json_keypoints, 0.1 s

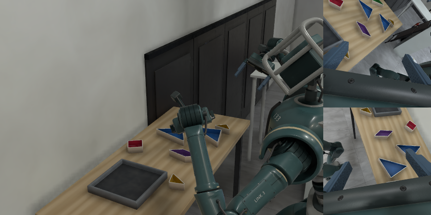R 305 -294 320, 41 62 -67, 91 -21 36, 110. L 366 213 324, 28 -81 -52, -81 -49 32, 110. Base. Camera -29 1222 841, 42 -82 -39, -90 -44 -3
{"right": {"points": [256.3, -368.4, 400.8, 246.1, -280.3, 297.1, 364.3, -307.6, 343.8]}, "left": {"points": [331.8, 310.2, 386.1, 313.2, 181.5, 344.7, 418.8, 245.1, 303.5]}, "base": [0.0, 0.0, 0.000]}

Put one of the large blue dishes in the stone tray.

{"right": {"points": [256.1, -368.5, 400.8, 245.9, -280.4, 297.1, 364.2, -307.6, 343.8]}, "left": {"points": [331.7, 310.1, 386.2, 313.0, 181.4, 344.8, 418.7, 245.1, 303.6]}, "base": [7.1, -31.9, 0.009]}
